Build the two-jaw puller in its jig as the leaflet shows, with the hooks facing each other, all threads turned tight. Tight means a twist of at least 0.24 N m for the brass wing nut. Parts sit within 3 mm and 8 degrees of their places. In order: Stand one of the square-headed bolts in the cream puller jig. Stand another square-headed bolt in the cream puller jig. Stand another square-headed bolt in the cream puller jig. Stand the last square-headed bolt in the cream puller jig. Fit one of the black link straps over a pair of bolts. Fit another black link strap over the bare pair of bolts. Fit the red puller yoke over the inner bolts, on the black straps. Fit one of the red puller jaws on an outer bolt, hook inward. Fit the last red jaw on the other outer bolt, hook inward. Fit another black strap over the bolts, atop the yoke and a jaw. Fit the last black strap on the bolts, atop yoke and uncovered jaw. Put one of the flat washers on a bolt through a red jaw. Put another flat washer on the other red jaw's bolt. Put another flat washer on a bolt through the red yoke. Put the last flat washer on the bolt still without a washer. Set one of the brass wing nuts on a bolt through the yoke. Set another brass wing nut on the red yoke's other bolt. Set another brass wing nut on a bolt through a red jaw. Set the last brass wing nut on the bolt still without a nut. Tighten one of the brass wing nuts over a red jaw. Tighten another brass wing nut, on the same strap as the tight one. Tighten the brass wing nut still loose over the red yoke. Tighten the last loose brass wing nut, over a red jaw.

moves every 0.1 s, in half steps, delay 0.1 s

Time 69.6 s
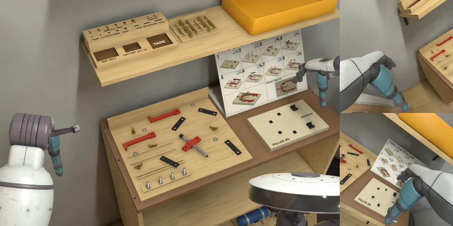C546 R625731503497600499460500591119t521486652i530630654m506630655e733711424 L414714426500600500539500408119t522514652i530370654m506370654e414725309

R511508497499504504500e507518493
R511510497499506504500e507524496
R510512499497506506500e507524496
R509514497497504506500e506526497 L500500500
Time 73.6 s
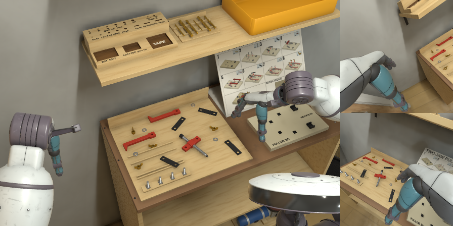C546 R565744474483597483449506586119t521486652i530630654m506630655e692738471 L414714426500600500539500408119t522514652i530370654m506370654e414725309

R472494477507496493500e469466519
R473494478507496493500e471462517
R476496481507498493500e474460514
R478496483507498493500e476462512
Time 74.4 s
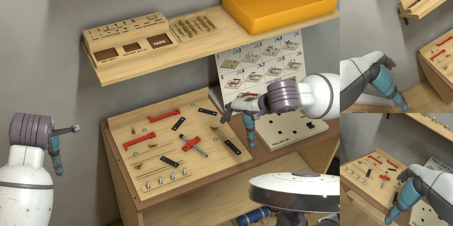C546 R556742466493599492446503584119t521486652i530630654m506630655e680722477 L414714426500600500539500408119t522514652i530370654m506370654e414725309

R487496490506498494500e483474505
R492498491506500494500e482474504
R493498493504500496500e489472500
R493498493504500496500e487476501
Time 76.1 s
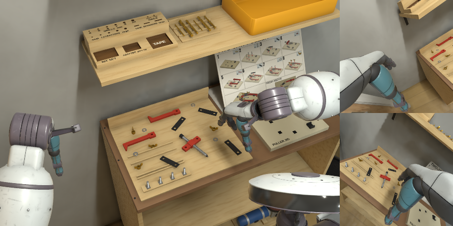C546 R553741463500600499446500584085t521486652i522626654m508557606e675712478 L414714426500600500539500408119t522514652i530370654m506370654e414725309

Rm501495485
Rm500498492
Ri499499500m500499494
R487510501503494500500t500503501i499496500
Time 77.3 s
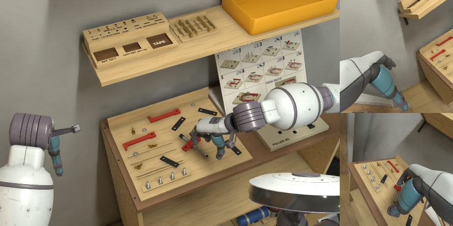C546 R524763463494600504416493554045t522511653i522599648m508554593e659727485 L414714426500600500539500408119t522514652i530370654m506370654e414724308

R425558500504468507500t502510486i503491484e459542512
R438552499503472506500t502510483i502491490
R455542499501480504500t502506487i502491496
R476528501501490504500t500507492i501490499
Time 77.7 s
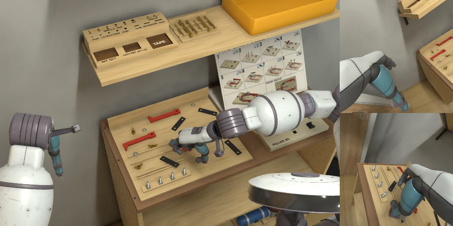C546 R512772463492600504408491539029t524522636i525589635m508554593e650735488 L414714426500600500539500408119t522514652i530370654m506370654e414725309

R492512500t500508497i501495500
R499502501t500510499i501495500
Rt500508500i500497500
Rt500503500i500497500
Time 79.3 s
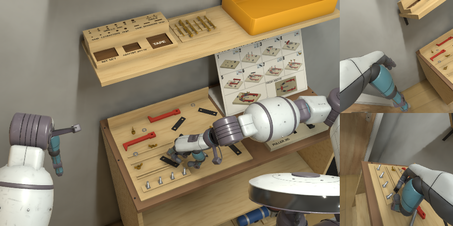C546 R510781459490599504407489535010t524537633i526580635m508555593e649740488 L414714426500600500539500408119t522514652i530370654m506370654e414725309

R500532494
R500524497
R500514500
R500504500
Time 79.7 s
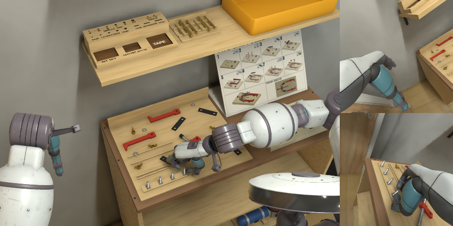C546 R510785459490599504407489535010t524537633i526580635m508555593e649743488 L414714426500600500539500408119t522514652i530370654m506370654e414725309

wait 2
Ri500499500
Rt500504500i500495500
hold
Rt500504500i500495500
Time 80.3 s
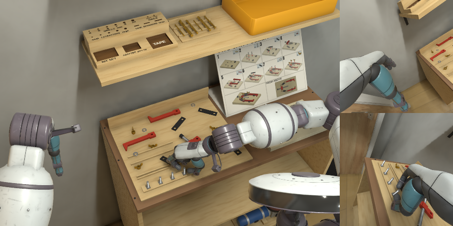C546 R510785459490599504407489535007t524538633i526577635m508555593e649743488 L414714426500600500539500408119t522514652i530370654m506370654e414725309

Rt500503500i501495500
Ri501495500
Rt500503500i501495500
Rt500503500i500495500
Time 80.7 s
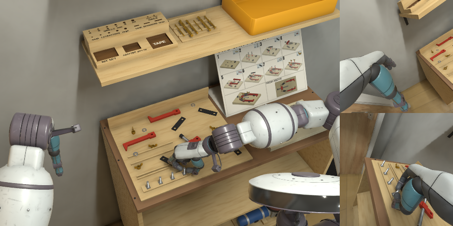C546 R510785459490599504407489535000t524542633i527570635m508555593e649743488 L414714426500600500539500408119t522514652i530370654m506370654e414725309

Rt500504500i500495500
Rt500499500i500499500
Rt500501499i500499499m500499498
Rt501503498i501498498m500499496
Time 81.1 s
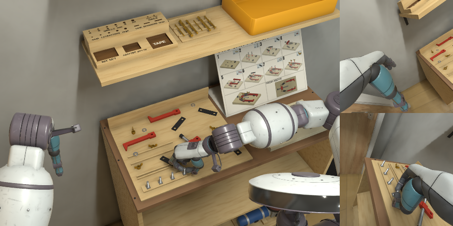C546 R510785459490599504407489535000t524543634i527568636m508555593e649743488 L414714426500600500539500408119t522514652i530370654m506370654e414725309

hold
R500494500t501504499i501497499m500500496
R500484500m500500496
R500472500m500500496
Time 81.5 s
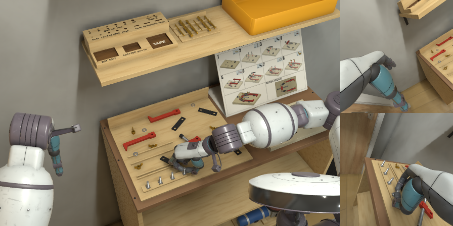C546 R510784459490599504407489535000t524544633i528568635m508554587e649742488 L414714426500600500539500408119t522514652i530370654m506370654e414725309

R500466500t500503499i500496498m500500496
R500476500
Rm501500497
Rm500501497
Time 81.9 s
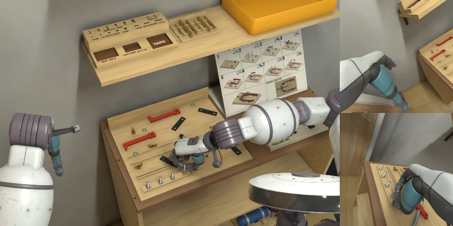C546 R510779458490599504407489535000t524544633i527568635m508554584e648740488 L414714426500600500539500408119t522514652i530370654m506370654e414725309

hold
R500496500
R501476501
R507452507499500499500e508468500
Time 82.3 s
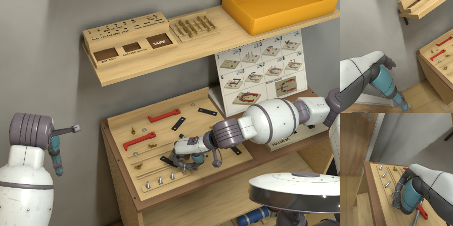C546 R511777459490599504407489535000t524544633i527568635m508555581e648739488 L414714426500600500539500408119t522514652i530370654m506370654e414725309

R535456525499500496500e538466494
R566476548497502494500e571478484
R584492561496502493500e589490477
R587498564496502493500e588494473
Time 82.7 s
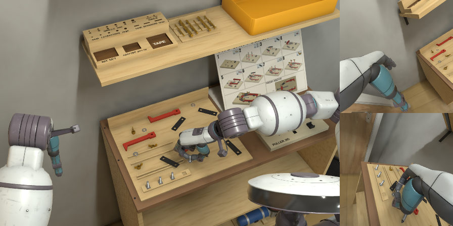C546 R522771467494600503407493536000t524544633i527568635m508555581e662734485 L414714426500600500539500408119t522514652i530370654m506370654e414725309

R585500562497502491500
R584500561497502491500
R584500561496502490500
R585500562496504490500e567494469
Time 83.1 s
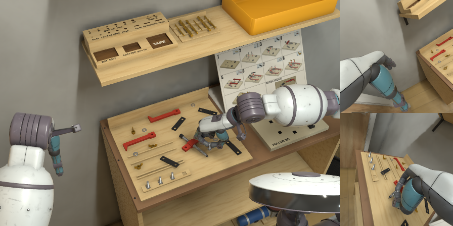C546 R539771479499600501407498537000t524544633i527568635m508555581e679734478 L414714426500600500539500408119t522514652i530370654m506370654e414725308

R585500562497504491500e563494467
R585500562497502491500e560500467
R585500562497502491500e554498467
R585500562497502491500
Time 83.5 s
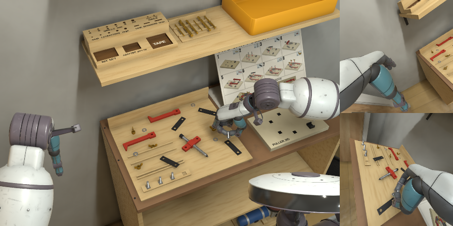C546 R560771494505600498408506539000t524544633i527568635m508555581e693734471 L414714426500600500539500408119t522514652i530370654m506370654e414725309

R585498562497504491500
R585502562496504490500
R584500561496502490500e534498475
R584500561499502490500e530494476
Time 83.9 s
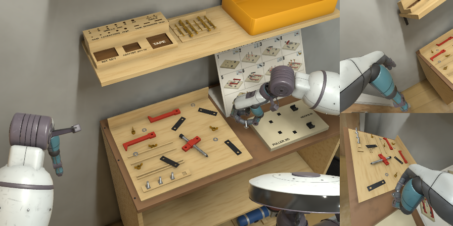C546 R579771507511599495410512541000t524544633i527568635m508555581e702734465 L414714426500600500539500408119t522514652i530370654m506370654e414725308

R585500562499502490500e530498476
R585500562497504491500e523498481
R585500562497504491500e522500482
R584500561497502491500e513496487
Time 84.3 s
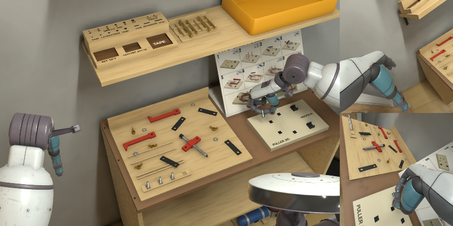C546 R597771521517598493411518543000t524544633i527568635m508555581e708734460 L414714426500600500539500408119t522514652i530370654m506370654e414725309

R580506559497502491500
R573516555497502491500
R549534533499502493500
R520544514
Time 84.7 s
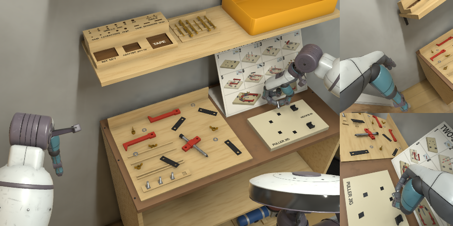C546 R612773531521597491413523543000t524544633i527568635m508555581e710735458 L414714426500600500539500408119t522514652i530370654m506370654e414724308

R503532503
hold
hold
hold
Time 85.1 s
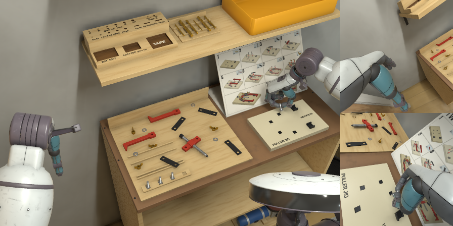C546 R613778532522597491413524544000t524544633i527568635m508555581e711736457 L414714426500600500539500408119t522514652i530370654m506370654e414724308

hold
R494514497500498497500
R490526496499496496500
R492524497
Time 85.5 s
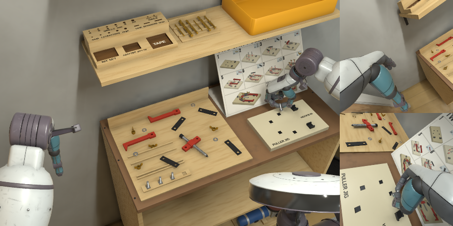C546 R612781531524597491413525542000t524544633i527568635m508555581e710737458 L414714426500600500539500408119t522514652i530370654m506370654e414724308

R497514500
R500508500
R500506500
R497504500
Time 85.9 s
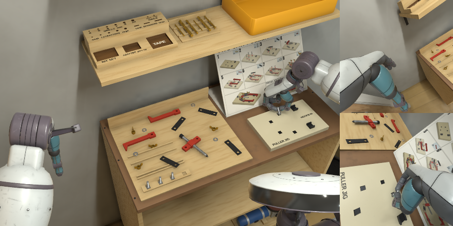C546 R611783531524597491413526542000t524544633i527568635m508555581e709737458 L414714426500600500539500408119t522514652i530370654m506370654e414724308

R494504503
R493504504501500501500
R494502503501500504500
R500502500505500514500
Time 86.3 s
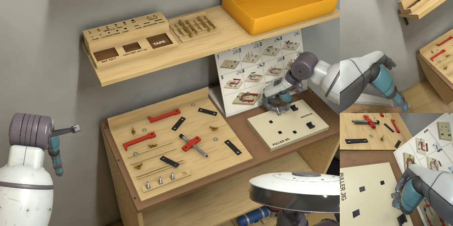C546 R610783532523597492413524542000t524544633i527568635m508555581e709738459 L414714426500600500539500408119t522514652i530370654m506370654e414724308

R506502497511500526500
R510502496512500533500
R513504496512500536500
R510506496512500533500
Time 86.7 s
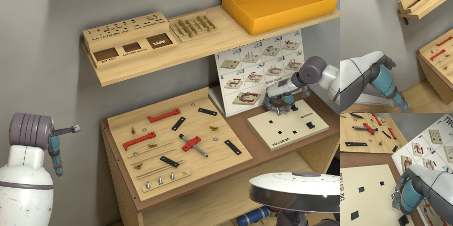C546 R611784531506600499410506543000t524543633i527567635m508555581e719739449 L414714426500600500539500408119t522514652i530370654m506370654e414724308

R509506497511502528500
R507506499507502518500
hold
R500502500500500500500
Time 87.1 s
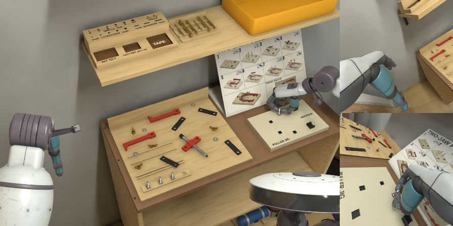C546 R612784531489599505411488544000t524544633i528567635m508555581e724740443 L414714426500600500539500408119t522514652i530370654m506370654e414724308

R500502500499500496500
hold
hold
Rt501503499i500498500
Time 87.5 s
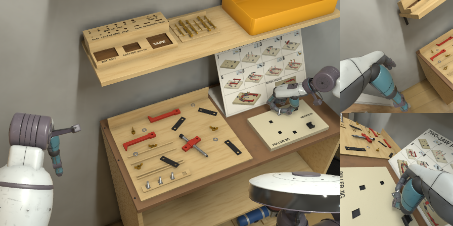C546 R612784531491599505411490544000t524544633i528567635m508555581e724740443 L414714426500600500539500408119t522514652i530370654m506370654e414724308

Rt500501500i500499500
Rt500499500i500501500
hold
Rt500499500i500501499
Rt500499500i500501500
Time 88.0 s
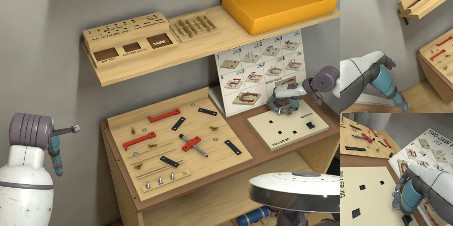C546 R612784531491599505411490544000t524542633i528568635m508555581e724740443 L414714426500600500539500408119t522514652i530370654m506370654e414724308

Rt500497500i499503500
Rt501492501i499510500m500499503
Rt501492500i499510500m500500507
Rt500496500m500500508
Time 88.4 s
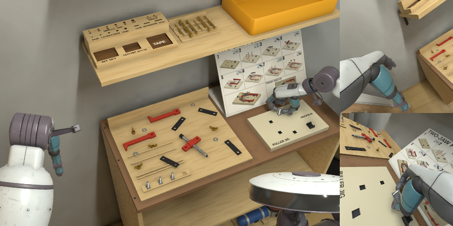C546 R612784531491599505411490544009t524536634i527577635m508554584e724740443 L414714426500600500539500408119t522514652i530370654m506370654e414724308

Rt500500499m500500507
Rt500502500m500500505
R500498500
R500490500m500500502
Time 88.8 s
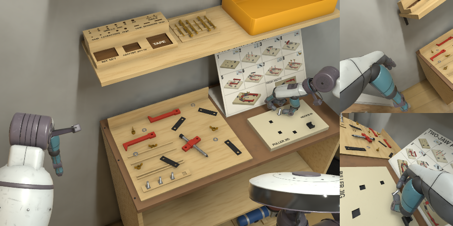C546 R612784531491599505411490544010t524537633i526579635m508555592e724740443 L414714426500600500539500408119t522514652i530370654m506370654e414724308

R500480500
R500468500
R499460501
R499460501
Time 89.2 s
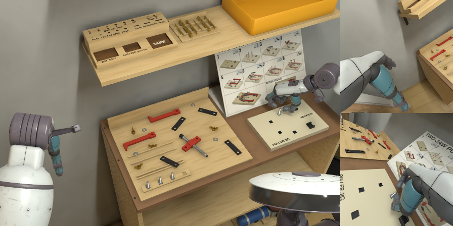C546 R612778531491599505411490544010t524537633i526579635m508554593e723739443 L414714426500600500539500408119t522514652i530370654m506370654e414724308

R500466500e497486506
R500478500
hold
hold
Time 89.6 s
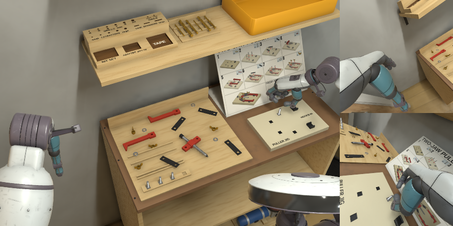C546 R612773531491599505411490544010t524537633i526579635m508554593e723737444 L414714426500600500539500408119t522514652i530370654m506370654e414725309

hold
R479498487500498500500
R455496471
R433496457
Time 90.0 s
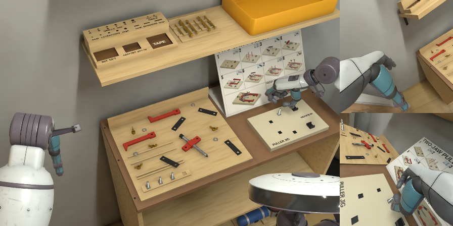C546 R607773528491599504410490543010t524537633i526579635m508554593e722737445 L414714426500600500539500408119t522514652i530370654m506370654e414725309

R420498449
R415500446500498500500
R413500445e474498531
R413500445e467496535
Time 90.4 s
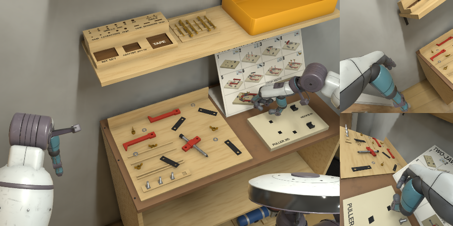C546 R587773515491600505410490542010t524537633i526579635m508554593e717738451 L414714426500600500539500408119t522514652i530370654m506370654e414725309

R415500443499498501500e467500535
R415500443e460500539
R415502443500498500500e453500543
R413498445501498501500e450496543
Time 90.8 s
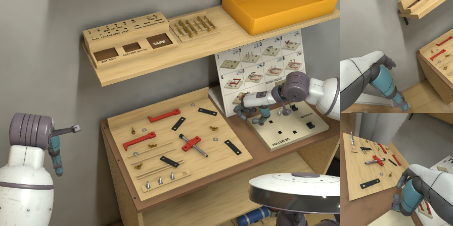C546 R569773503491600504409490541010t524537633i526579635m508554593e708737460 L414714426500600500539500408119t522514652i530370654m506370654e414725309

R413498445501498501500
R413500445
R413502442500498500500
R413500445e429496547
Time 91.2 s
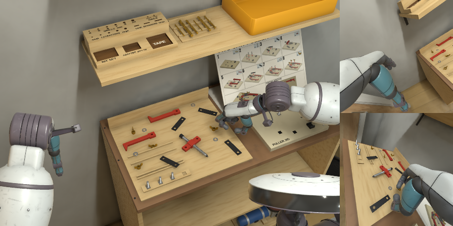C546 R552773492491599504409490540010t524537633i526579635m508554593e694737470 L414714426500600500539500408119t522514652i530370654m506370654e414725309

R415500443500498500500e421492545
R415500443e417496544
R413498445501498501500e414496541
R413500445e412496538
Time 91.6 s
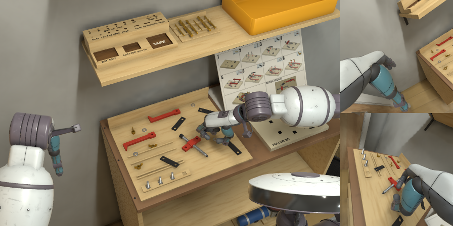C546 R534773480491600504409490539010t524537633i526579635m508554593e677736480 L414714426500600500539500408119t522514652i530370654m506370654e414725309

R415500443499498501500e408496534
R415502443499498501500e401496530
R415500443501498501500e401496527
R415500443501498501500e399496522
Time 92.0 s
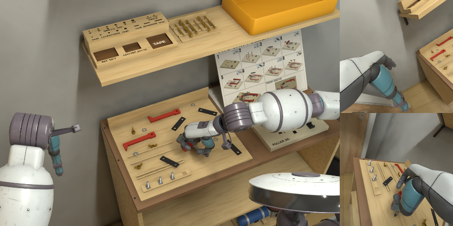C546 R513773466491599504408490538010t524537633i526579635m508554593e655735486 L414714426500600500539500408119t522514652i530370654m506370654e414725309

R419500448
R436504459500498500500
R455508471
R479506484
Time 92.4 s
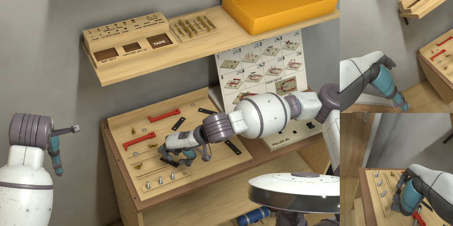C546 R501774459491600504408490537010t524537633i526579635m508554593e638735489 L413714426500600500539500408119t522514652i530370654m506370654e414725309

hold
hold
R501500501
R499504499
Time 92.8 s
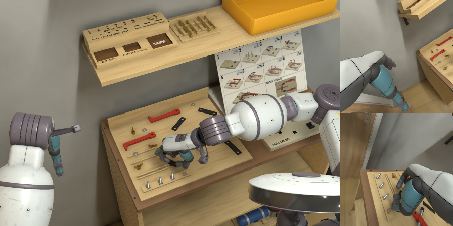C546 R500774458491599504408490537010t524537633i526579635m508554593e637736489 L414714426500600500539500408119t522514652i530370654m506370654e414725309

R496520487500504500500
R496536476500506500500e484514501
R498542477500506500500e487518501
R499538487e492520500
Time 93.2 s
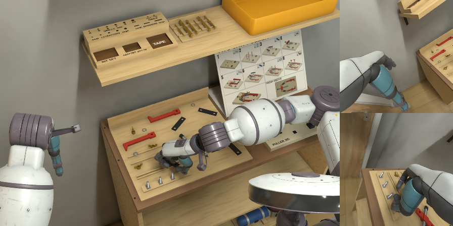C546 R500781454491599504409490541010t524537633i526579635m508554593e635738489 L414714426500600500539500408119t522514652i530370654m506370654e414725309

R500530494500502500500e497518500
R501524499e503514500
hold
R500504500
